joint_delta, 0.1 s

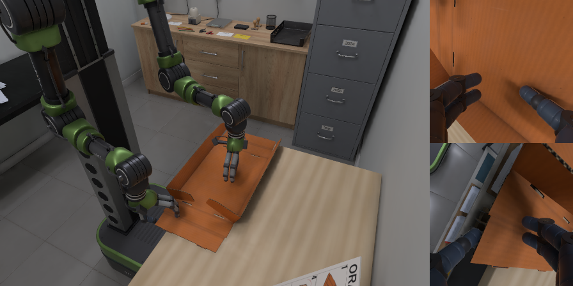R joints 12 -20 112 -6 -98 -51, 367 -239 808, 41 33 -85, 67 52 53, 51, tips 0 -34 145, 12 34 147, -12 34 147. L joints -22 7 89 -5 -99 -58, 492 -10 835, 12 -56 -82, -14 81 -57, 48, tips 0 32 144, 12 -33 147, -12 -33 147. Torso joints 683. Base. Camera 790 -667 1595, -37 67 -64, 89 45 -4

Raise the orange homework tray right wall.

R510507555514456453499t500500500i500500500m500500500 L503494486505516500535t500535499i500500500m500500500 T499 B500500500
